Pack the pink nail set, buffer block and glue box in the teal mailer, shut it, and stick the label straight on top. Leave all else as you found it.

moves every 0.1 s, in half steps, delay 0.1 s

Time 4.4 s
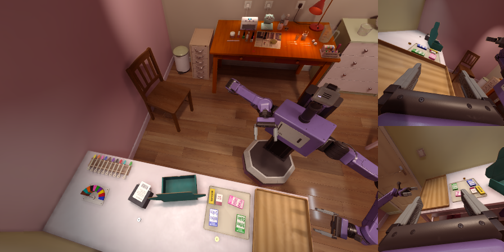C558 R586728357486529405402510517094e559740480 L641775261406507534531473591094e752770302

hold
R500498500 L500496500
R500490500e500490500 L500488500e500490500
R500478500e500478500 L500478500e500478500
R500464500e500464500 L500464500e500462500
R500454502e500454500 L500454500e500454500
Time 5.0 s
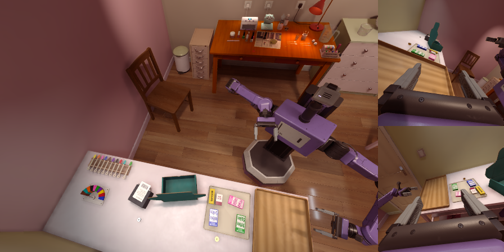C558 R586726357486529405402510517094e559739480 L641774261406507534531473591094e752769302

R500442500e500446500 L500442500e500448500
R500438500e501442498 L500438500e500448500
R500438500e501444498 L500438500e500448500
R500446500e500448500 L500446502e500450500
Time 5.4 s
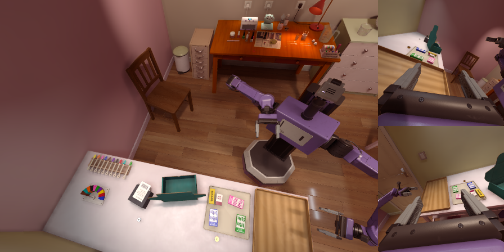C558 R586717357486529405402510517094e559730480 L642765261406507534531473591094e752760302

R500448500e500448500 L500450502e500448500
R500448500e500448500 L500448500e500448500
R500448500e500450500 L500450500e500448500
R500450502e500452500 L500450500e500452500
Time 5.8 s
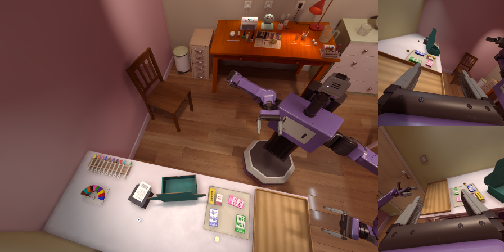C558 R586708357486529405402510517094e559721480 L642756261406507534531473591094e752752302

R500452502e500452500 L500452500e500452500
R500450500e500450500 L500448500e500450500
R500450500e500450500 L500450500e500450500
R500450500e500450500 L500452500e500450500
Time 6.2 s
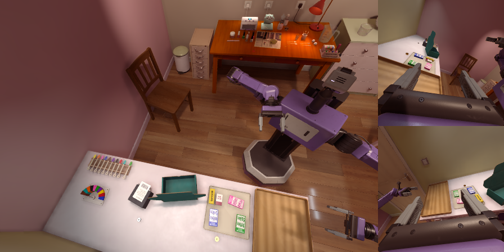C558 R586701357486529405402510517094e559713480 L642748261406507534531473591094e752743302

R500450500e500450500 L500450500e500450500
R500452500e500450500 L500450500e500450500
R500452500e500450500 L500450500e500450500
R500452500e500450500 L500452500e500450500
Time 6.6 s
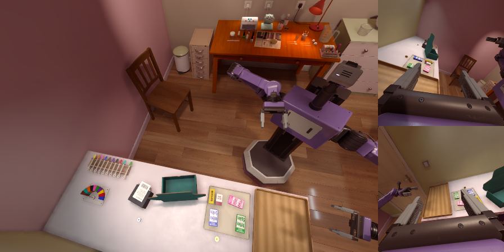C558 R586691357486529405402510517094e559704480 L642739261406507534531473591094e752735302

R500448500e500450500 L500450500e500448500
R500450500e500452500 L500452500e500450500
R500452500e500454500 L500454502e500452500
R500456502e500454502 L500454502e500456500
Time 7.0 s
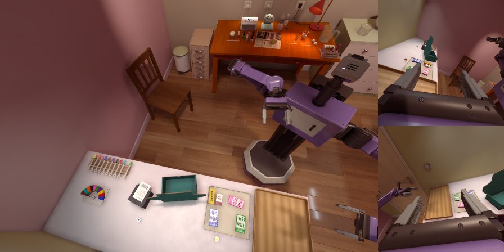C558 R586684357486529405402510517094e559696480 L642731261406507534531473591094e752726302

R500456500e499452502 L500454500e500452500
R500460500e499452502 L500458500e500448500
R498468500e499462502 L500468500e500456500
R498480500 L498482500e500472500
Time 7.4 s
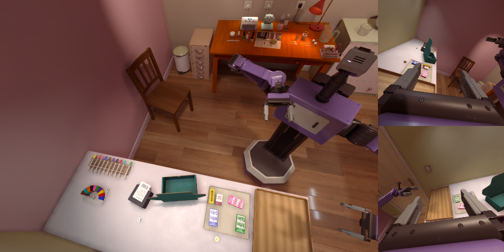C558 R586675357486529405402510517094e559688480 L642723261406507534531473591094e752718302

hold
hold
L500498500
hold
